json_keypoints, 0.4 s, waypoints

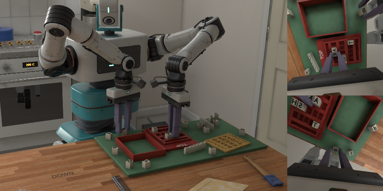R 278 -68 37, 0 -1 -100, 13 -99 1, 31. L 430 55 48, 0 0 -100, -98 18 0, 19. Base. Camera 1555 -922 677, -76 57 -31, 59 81 2
{"right": {"points": [277.6, -67.6, 157.1, 274.3, -42.9, 36.9, 280.9, -93.9, 37.3]}, "left": {"points": [430.3, 55.0, 167.8, 410.8, 58.6, 47.8, 449.5, 51.5, 47.7]}, "base": [0.0, 0.0, 0.000]}

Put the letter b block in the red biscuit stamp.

{"right": {"points": [277.9, -67.9, 158.7, 275.4, -49.6, 38.6, 280.3, -87.6, 38.8]}, "left": {"points": [430.2, 55.1, 167.8, 403.4, 60.2, 47.9, 456.9, 50.3, 47.8]}}
